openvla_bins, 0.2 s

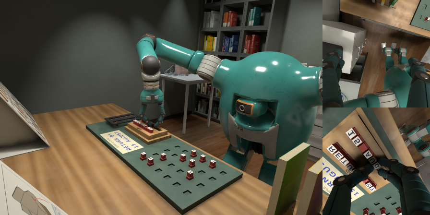R -34 64 868, 3 95 32, 99 -6 11, 8, tips 0 -13 145, 12 13 146, -12 10 145. L 469 -68 485, -5 95 29, -77 -22 60, 126, tips 0 75 145, 12 -74 147, -12 -74 147. Base. Camera 376, 4 -96 -29

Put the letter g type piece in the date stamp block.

128 128 128 128 128 128 33 128 125 128 128 131 128 128 131 128 128 128 128 128 128 128 255 128 128 128 128 128 128 128 128 128 128 128 128
